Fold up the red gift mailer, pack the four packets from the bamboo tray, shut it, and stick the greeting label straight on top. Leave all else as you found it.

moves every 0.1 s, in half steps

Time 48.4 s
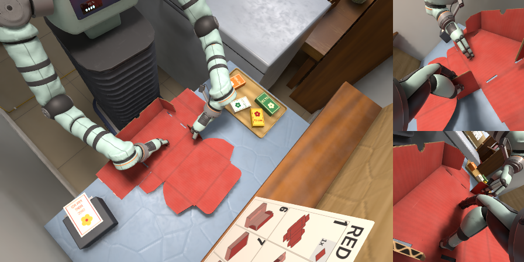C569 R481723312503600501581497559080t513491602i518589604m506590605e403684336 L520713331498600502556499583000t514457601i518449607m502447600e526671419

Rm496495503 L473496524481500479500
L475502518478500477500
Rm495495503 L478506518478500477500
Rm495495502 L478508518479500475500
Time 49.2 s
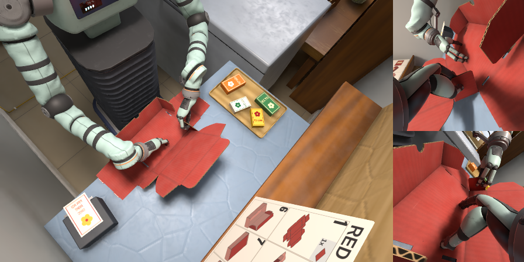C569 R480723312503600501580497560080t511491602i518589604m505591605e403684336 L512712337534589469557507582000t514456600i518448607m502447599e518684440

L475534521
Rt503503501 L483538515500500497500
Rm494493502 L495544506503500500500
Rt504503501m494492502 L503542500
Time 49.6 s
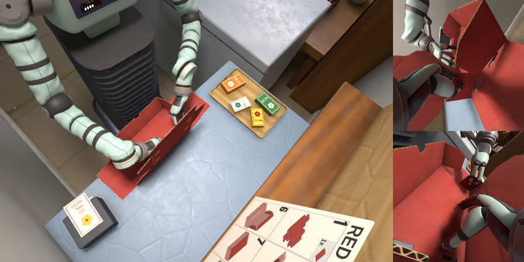C569 R480723313503600501580497560080t510491602i518589604m504591605e403684336 L507717341538585464558508581000t517454599i518446607m502447599e513688445

Rt505503501m494492503 L510528498
Rt506503501 L510526498
Lt503478484
Rt506503501
R502524494t506503501
Rt507503501m495492502 Lt503478484
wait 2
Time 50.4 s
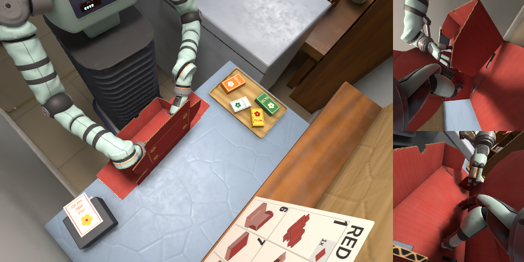C569 R480723313503600501580497560080t512491603i518589604m503590605e404684336 L506717341538585464558509581000t516454599i518446607m502447598e513688445

hold
Rt506503500
Rm496492502
hold
Rt505502501
hold
R499522494t502506503i500496501m497493502
R498496496t500513503i500488502m500491501
R494462498t499510502i500484501m500487500e491498495
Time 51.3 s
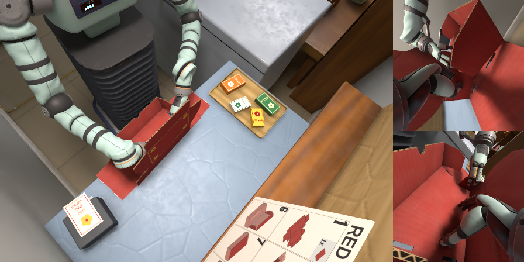C569 R480723313502600500580499560077t515496604i518584605m502586606e403684335 L507717341537585464558509581000t516454599i518446607m502447598e513688445

R494428501e489492486
R492414501t498502499i500496499m501491499e486484473
R487430494502506501500t499502499i500499500m501495500e483488476
R484458485503514500500t500503499m500496500
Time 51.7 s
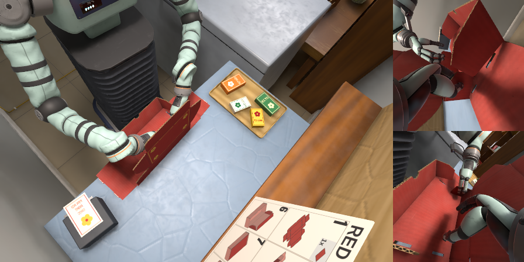C569 R477707313501600500582500557058t513503605i518573605m503574605e400682331 L507717341537585464558509581000t516454599i518446607m502447598e513688445

R480480476504524495500t500503500i500497500
R474492471504530495500t501515500i500489500m500494500
R471498469504534495500t500501500i500499500m500500501
R469500465504536495500i500503500m500501500
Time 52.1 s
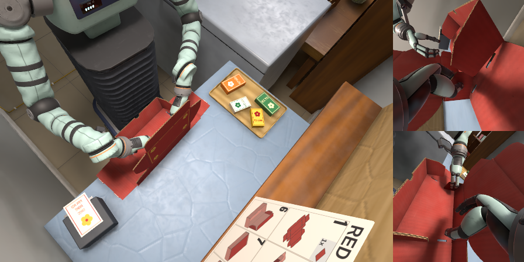C569 R472704307504600501592495538044t513512605i518567605m503570605e393684333 L507717341537585464558509581000t516454599i518446607m502447598e513688446

R471500463504534495500
R471500463502534494500e474512523
R469500465502534494500e476514527
R469500465504534495500
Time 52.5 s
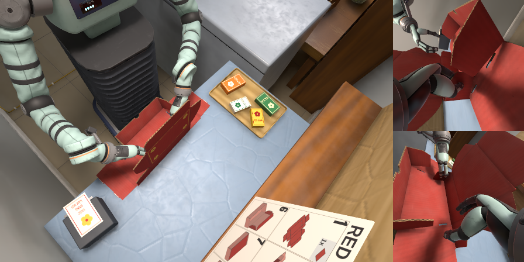C569 R464704300510600502599490512053t513506604i518572605m503572605e386686337 L507717341537585464558509581000t516454599i518446607m502447598e513688446

R471500463504536495500
R471502463502536494500
R471502466502534494500
R471500466504534495500
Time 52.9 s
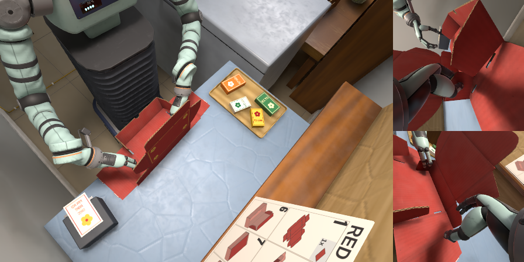C569 R457703292515599501598486485053t513506604i518572605m503572605e381688341 L507717341537585464558509581000t516454599i518446607m502447598e513688446

R475500467504534495500e495512525
R481504469502534494500
R494516469501530496500
R509528466498522496500
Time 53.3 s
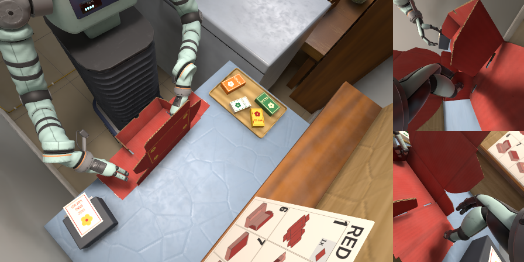C569 R452704286519598500591482463053t513506604i518572605m503572605e381690346 L507717341537585464558509581000t516454599i518446607m502447598e513688445

R527542463497520495500
R543552466495520493500
R549550478497518495500
R548542495497514497500e519504508
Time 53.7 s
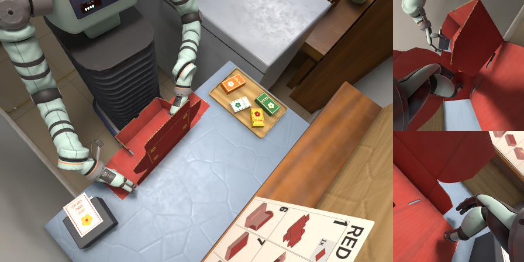C569 R460715279523597495582477448054t513506604i518572605m503572605e389692349 L507717341537585464558509581000t516454599i518446607m502447598e513688445

R544528515497508497500e499502504
R537516530e492502509
R508506540498496499500e478506518
R476504545500492500500
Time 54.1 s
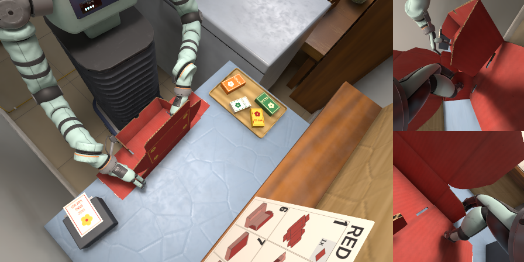C569 R466719285524597492581475446054t513506604i518572605m503572605e387693351 L507717341537585464558509581000t516454599i518446607m502447598e513688445

R464502551502488501500
R469502554502484501500
R481502539500486500500
hold
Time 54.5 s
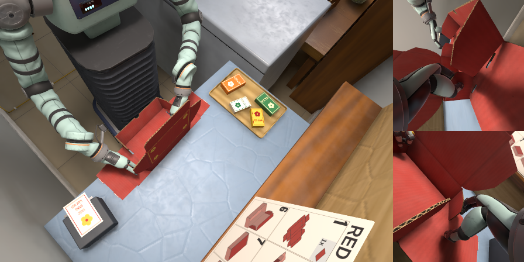C569 R459719295525597494585475454054t513506604i518573605m503572605e377694357 L507717341537585464558509581000t516454599i518446607m502447598e513688445

Ri500499500
hold
Ri500498500
hold
Ri500498501
R505504497
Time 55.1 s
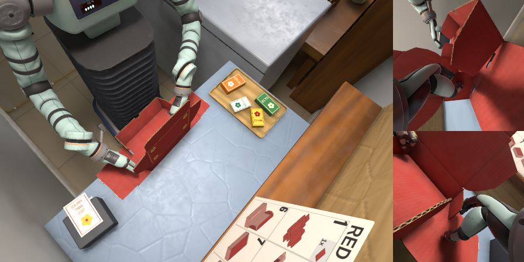C569 R459719296525597494586475455054t513506604i517572605m503572605e377693357 L507717341537585464558509581000t516454599i518446607m502447598e513688445

R507504495
hold
Ri501500500
hold
hold
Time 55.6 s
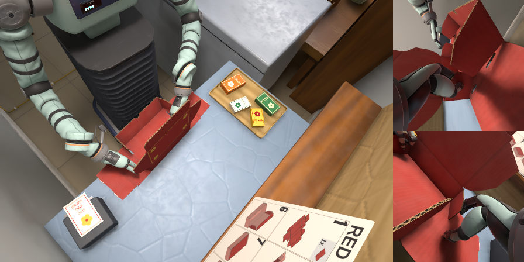C569 R459719295525597494586475455053t513506604i518571606m503572605e377693357 L507717341538585464558509581000t516454599i518446607m502447598e513688445

R508500519502494501500i500501499
R515500548502488501500
R532502556500488500500
R551500552i502501500
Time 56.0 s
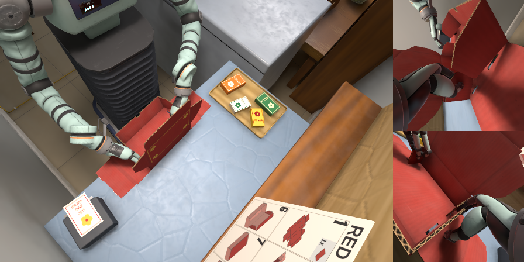C569 R462720303525597496588475459053t513506604i515570605m503572605e377694360 L507717340538585464558509581000t516454599i517445607m502448598e513688445

R564500539i502503500e530504501
R568498524i503503500e529498480
R546498507i502502500e520496478
R518500499i501500500e507498488
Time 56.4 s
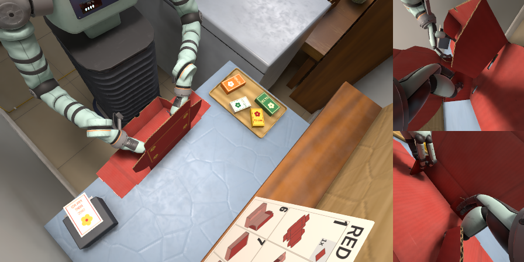C569 R474719309525597496588475460054t513506604i518573605m503571605e383694358 L507717340538585464557509582000t516454599i517445607m502448598e513688445

hold
hold
R491482498e483496489
R473456499m501502500e467492484
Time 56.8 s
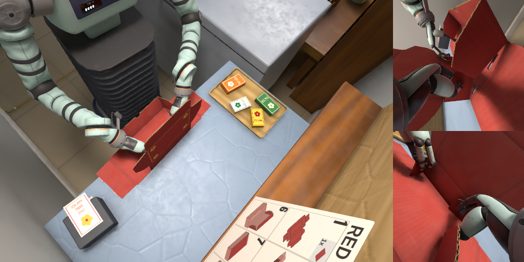C569 R472716309525597496588475461054t513506604i518573605m503572605e381694357 L507717340538586464557509582000t516453599i517445607m502448598e513688445

R470440496
R480436489
R493454487496492502500
R503478490492478504500m500499500
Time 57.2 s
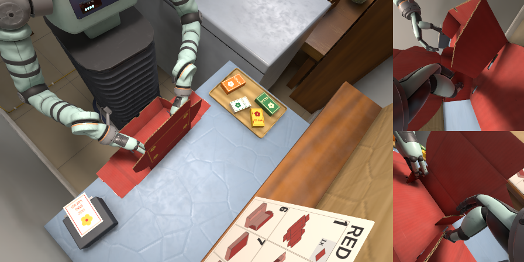C569 R468705307525597495590475466054t513506604i518573605m504573605e377692352 L507717340538585464557509582000t516453599i517445607m502448598e513688445

R506492492489470504500
R506496492486468504500
R506498492486468504500
R506498492486466504500e498482465
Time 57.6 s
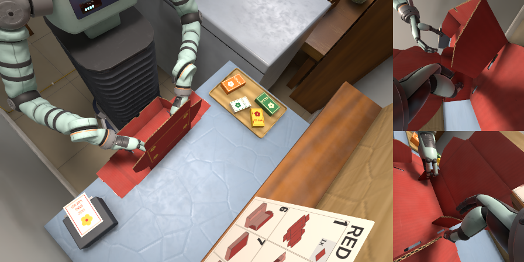C569 R468705306523597491597476491054t513506604i518573605m504572605e374687342 L507717340538585465557509582000t516454599i517445607m502448598e513688445

R508498491486466504500
R508500491486468504500
R508500491486468504500
R509500492486466504500
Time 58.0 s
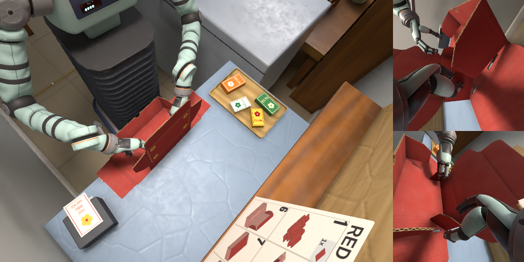C569 R469705304524596486596479519054t513506604i518573605m504572605e374683335 L507717340538585465557509582000t516454599i517445607m502448598e513688445

R510500490486466504500
R509500489486468504500
R509500489486468504500
R508502491486468504500e518486478
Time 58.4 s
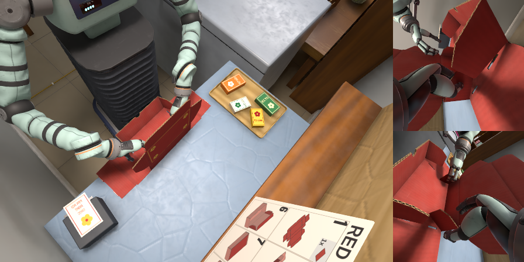C569 R471705302525595481588486545054t513506604i518573605m504572605e376679328 L507717340538586465557509582000t516454599i517445607m502448598e513688445

R508502491486468504500e519488480
R509500492486468504500e519486480
R508500493492478504500
hold
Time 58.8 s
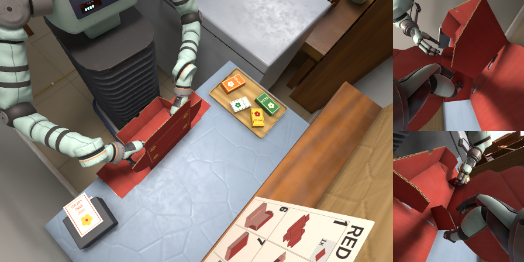C569 R472705300527594479578492562054t513506604i518573605m504572605e380676324 L507717340538586465557509582000t516454599i517445607m502448598e513688445

R501498498499498502500
hold
R503500500
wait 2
R504498501
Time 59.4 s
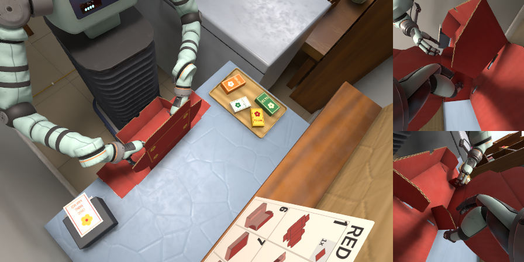C569 R472705300527594478578492562054t513506604i518573605m504572605e380676324 L507717340538586465557509582000t516454599i517445607m502448598e513688445

hold
R503500500
hold
hold
R502522501502500501500t500505500i499495500m499496500
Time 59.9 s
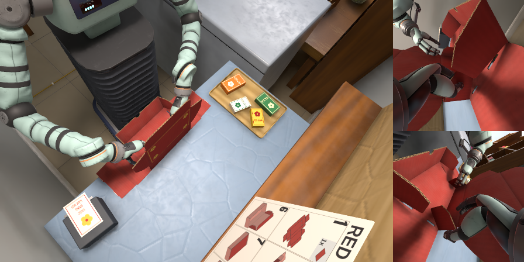C569 R472705300527594478578492562054t513506604i518573605m504572605e380676324 L507717340538586465557509582000t516454599i517445607m502448598e513688445

R503546503505502504500t500506500i499494500m499495500
R503556503503502505500i500494500m500495500
R503556503503504505500t500505500i500495500m500495500
R506544505505508504500t500504500i500495500m500495500
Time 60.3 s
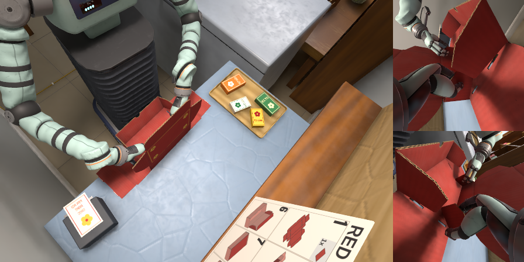C569 R472717301524595481579493561042t513512604i518566605m503567605e382679327 L507717340538586465557509582000t516454599i517445607m502448598e513688445

R509530505506514502500t500504500i500495500m500495500
R515518507507520501500t500504500i500496500m500495500
R519510508508524499500t500504500i500496500m500495500
R513504506506516499500t500504500i500496500m500495500
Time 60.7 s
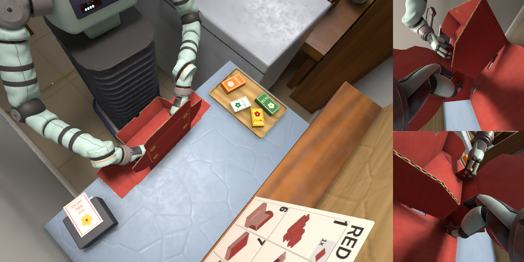C569 R475721303521596483587490548032t513516604i518561605m503561605e384682331 L507717340538586465557509582000t516454599i517445607m502448598e513688445

Rt500504500i500496500m500495500
Rt500504500i500496500m500495500
Rt500504500i500496500m500495500
Rt500504500i500496500m500495500
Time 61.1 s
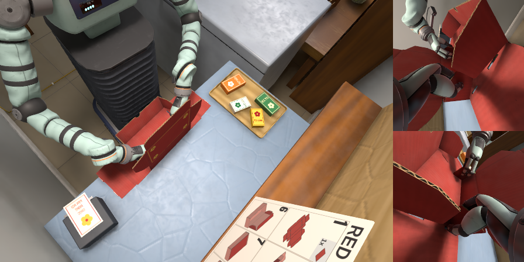C569 R475722303520596483588490546023t513520604i518556605m503555605e384682331 L507717340538586464557509582000t516454599i517445607m502448598e513688445

Rt500504500i500496500m500495500
Rt500504500i500496500m500495500
Rt500504500i500496500m500495500
Rt499504500i500496500m500495500
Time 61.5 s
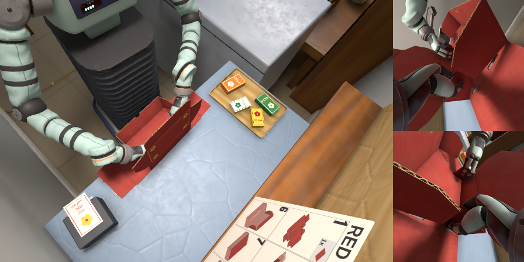C569 R475722303520596483588490546012t513525604i518551605m503549605e384682331 L507717340538586464557509582000t516454599i517445607m502448598e513688445

R504500498t499504500i500496500m500495500
R504508498t500504500i500496500m500495500
R503516500t500504500i500496500m500496500
R500518500t500505500i500495500m500499500
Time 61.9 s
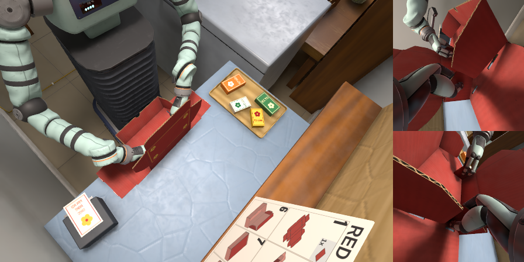C569 R475723303520596483588489546003t512529604i518546605m503544606e384682331 L507717340538585464557509582000t516454599i517445607m502448598e513688445

R501522498502500501500i500495500
R504524498t501505500i500500499
Rt502506500i500500499
Rt502507498i500494498m500496498
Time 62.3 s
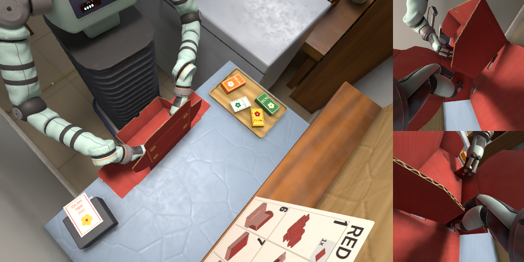C569 R475723303520596483588490546001t510531605i518546605m503545606e384682332 L507717340538585464557509582000t516454599i517445607m502448598e513688445

Rt504518493i499485495m501492496
R505524497t506529485i498478490m501488494 Lt503483489i500514496m501509496
Rt506532482i497477488m501488493 L507514501t501494497i500505499m501503499
Rt506533482 L507504501t500501500i500499500m501500500
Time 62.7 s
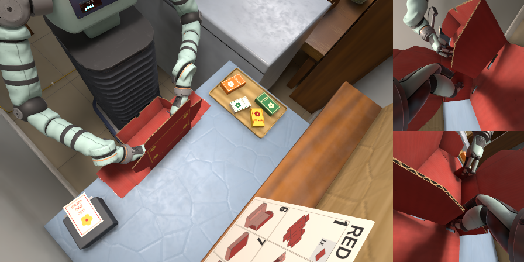C569 R475723304521596484588489546000t511533604i518543605m503542605e384683332 L507717341538586465557508582000t516453598i517444607m502447599e513688445

L508502499t500502500m501500500
Ri497478488 Lt500503500i500499500m500499500
Lt499503500i500498499m499499500
L503496497t499510502i500494499m499494502
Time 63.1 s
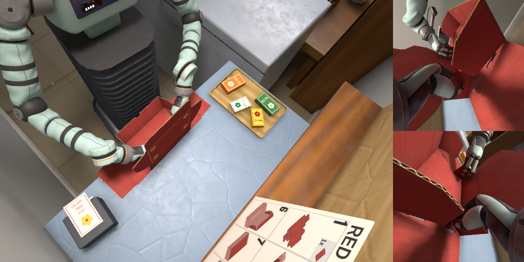C569 R475723304521596484588489546000t511532604i518542605m504542605e384683332 L508718341538586465557507582000t516456599i517442607m502445599e514688445

L502470501t497526505i500491499m500485504
L498446509t497531505i500488499m501480504
L490446525t498527504i500490499m501481504
L480454540t499516501m501489502e493506528
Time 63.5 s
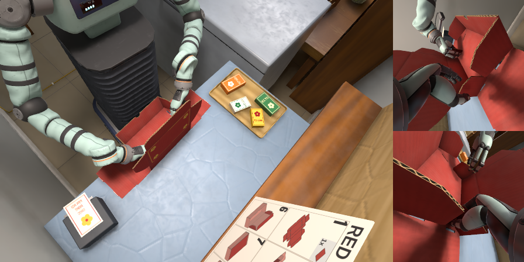C569 R475723304521597484588489546000t511533604i518542605m504542605e384683332 L506708344538586465558507581044t513485604i517431606m502426604e515687447

L476462552m501496501e487510538
L476470558500498500500m501501501
L482484550492488504500t500502500m501503500
L491494539485476506500i500501500m500504500
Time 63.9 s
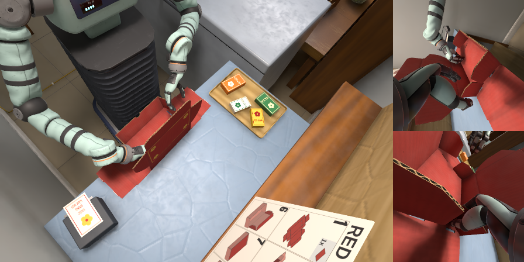C569 R475723304521597484588489546000t511532604i518542605m504542605e384683332 L501702356539585464554510583054t513492604i517428605m503423605e511690457

L494498536482472506500m500504500
L494498536482472506500m500504500
L494498539481470508500m500503500
L496500540481470508500
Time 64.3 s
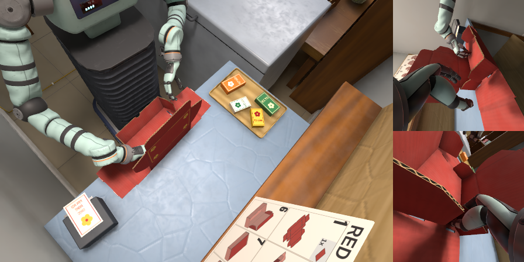C569 R475723304521596484588489546000t511533604i518542605m504542605e384683332 L500701365542582461534526591053t513493604i517429605m503427605e495693471

L497500539482472506500m500501500
L497500536481472505500
L496504533481472505500
L499510530482474506500
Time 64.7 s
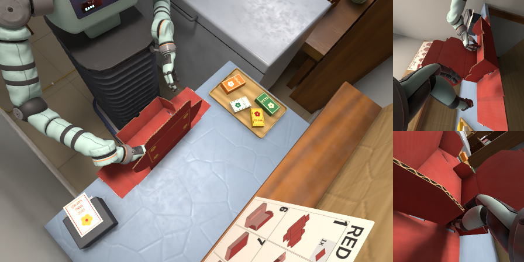C569 R475723304521596484588489546000t511533604i518542605m504542605e384683332 L499701374547578459512541591052t513493604i517429605m503428605e476691484

L504530527489482504500
L507552526
L511572522500498500500
L516584513
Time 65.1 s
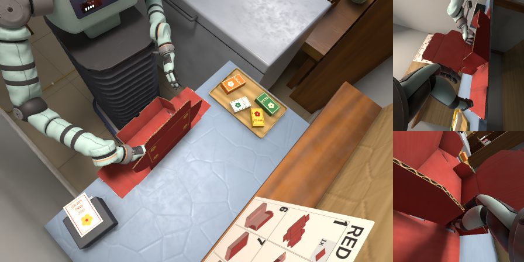C569 R475723304521596484588489546000t511533604i518542605m504542605e384683332 L500711381549577459504545589052t513493604i517429605m503428605e467687491

L513578497
L507562485
L503534487
hold
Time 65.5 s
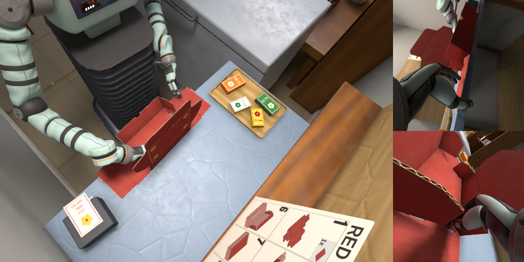C569 R475723304521596484588489546000t511533604i518542605m504542605e384683332 L502725380549577459504545589052t513493604i517429605m503428605e465688488

L501500496
hold
L505498494
L521498481
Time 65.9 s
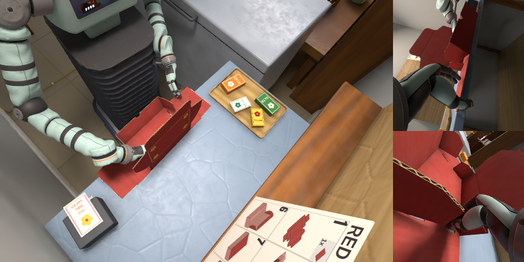C569 R475723304521596484588489546000t511533604i518542605m504542605e384683332 L502725379549577459504545589052t513493604i517429605m503428605e465688488

L535496469
L533488472
L523478478
L514464483
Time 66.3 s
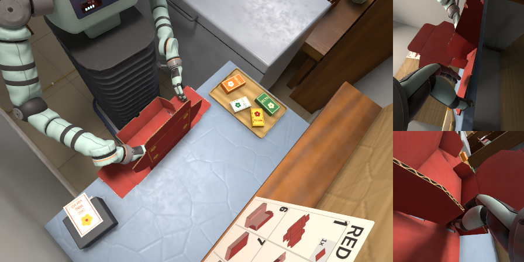C569 R475723304521596484588489546000t511533604i518542605m504542605e384683332 L508721374549577459504545589053t514494604i517429605m503428605e473691484

L507448482t499499500
L501438473
L497432462
L484432456t498497500e508514455
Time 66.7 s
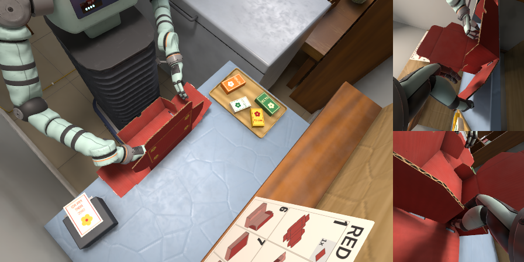C569 R476723303521596484588489546000t511533604i518543606m504541605e384683332 L508708368549577459504545589054t513495604i517429605m503428605e477693479

L469438452e510514449
L462450446t499496500e514514442
L458462440e516512436
L457474439t500495500e518510437
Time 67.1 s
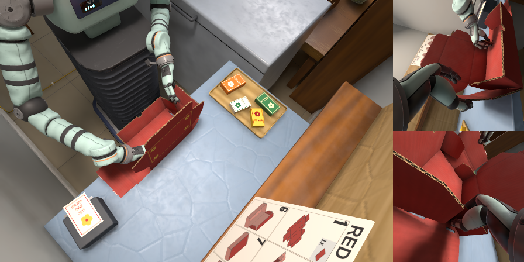C569 R476723303521596484588489546000t511533604i518543606m504542605e384683332 L499697357549577459504545589053t512494604i517429605m503428605e479696467

L460484447t500496501e508506445
L477492468t501496501
L498496490
L522492518
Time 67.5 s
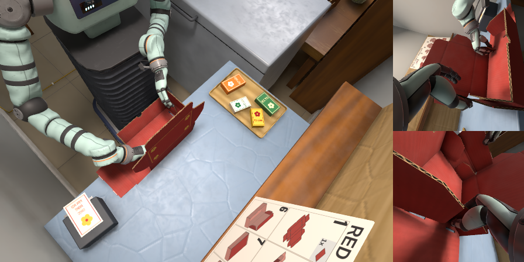C569 R475723303521596484588489546000t511533604i518543606m504542605e384683332 L494696352549577459504545589052t511493605i517429605m503428605e480696459

L544486541t502497500
L556482555
L563482562
L568492563t501500499
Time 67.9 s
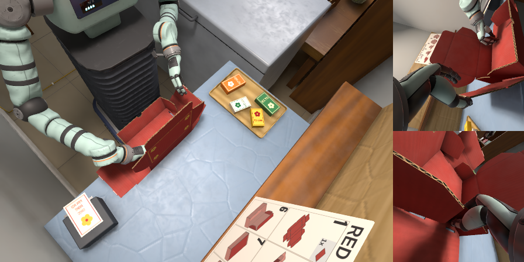C569 R476723303521596484588489546000t511533604i518543606m504542605e384683332 L508692366549577458504546589049t513490605i517429605m503428605e488694471

L570506559t500502499e556468577
L571520555t500503500e553462574
L567532547t499503500e538460567
Re506508512 L550546533e517470549
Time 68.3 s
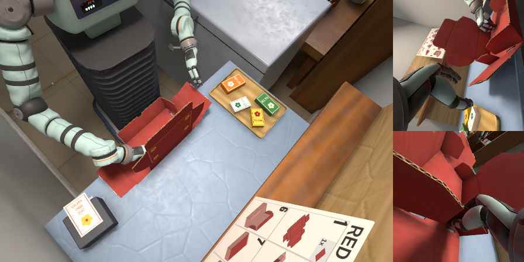C569 R476723303521596484588489546000t511533604i518543606m504542605e384683332 L522698378549577458504545589052t513493604i517429605m503428605e500686487

L530556520
L515560507
L504554498
L500534497
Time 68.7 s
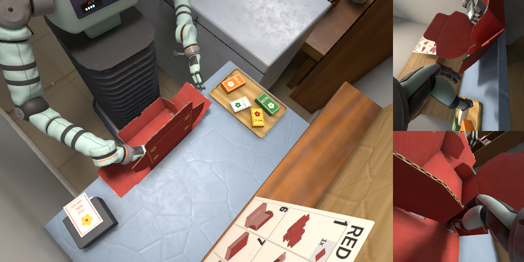C569 R476723303521596484588489546000t511533604i518543606m504542605e384683332 L525710380549577459504545589052t513493604i517429605m503428605e497685491

hold
hold
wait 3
L501498493
hold
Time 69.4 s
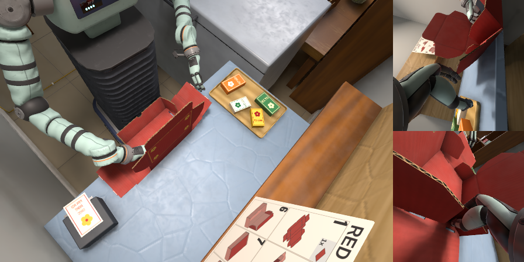C569 R476723303521596484588489546000t511533604i518543606m504542605e384683332 L525710380549577459504545589052t513493604i517429605m503428605e497685491

hold
hold
Le519494502
L501500496e552480503
